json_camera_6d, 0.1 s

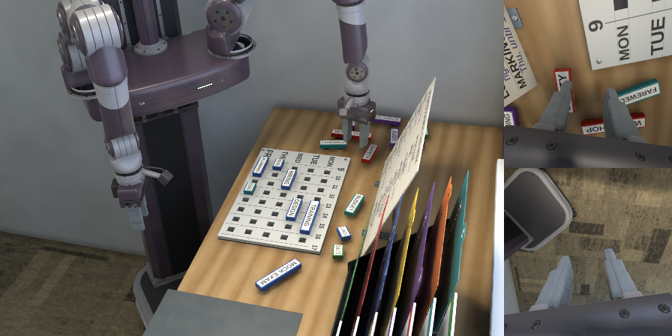R -271 122 1615, 8 80 59, -2 59 -81, 42. L 288 -80 1858, 7 81 58, -77 -33 55, 42. Base. Camera 1106, -8 -80 -59
{"right": {"position": [-0.271, 0.122, 1.615], "rotation": [0.997, -0.052, -0.063, -0.020, 0.592, -0.806], "gripper": 0.042}, "left": {"position": [0.288, -0.080, 1.858], "rotation": [-0.635, 0.487, -0.600, -0.770, -0.328, 0.547], "gripper": 0.042}, "base": [0.000, 0.000, 0.000]}

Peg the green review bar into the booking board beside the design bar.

{"right": {"position": [-0.271, 0.122, 1.616], "rotation": [0.997, -0.053, -0.063, -0.020, 0.592, -0.805], "gripper": 0.042}, "left": {"position": [0.339, -0.096, 1.878], "rotation": [-0.535, 0.530, -0.658, -0.841, -0.268, 0.469], "gripper": 0.042}, "base": [0.000, 0.000, 0.000]}
